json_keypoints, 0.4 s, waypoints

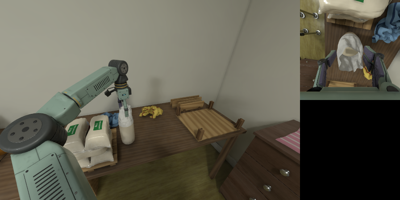R 768 -83 247, 0 0 -100, 100 8 0, 76. Base. Camera 240 -33 597, 81 -32 -48, -37 -93 0
{"arm": {"points": [768.0, -82.9, 366.7, 720.3, -87.1, 246.6, 816.2, -79.1, 246.8]}, "base": [0.0, 0.0, 0.000]}

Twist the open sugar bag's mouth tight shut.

{"arm": {"points": [768.1, -82.9, 369.5, 734.5, -85.9, 249.4, 802.3, -80.2, 249.5]}, "base": [0.1, 0.2, 0.000]}
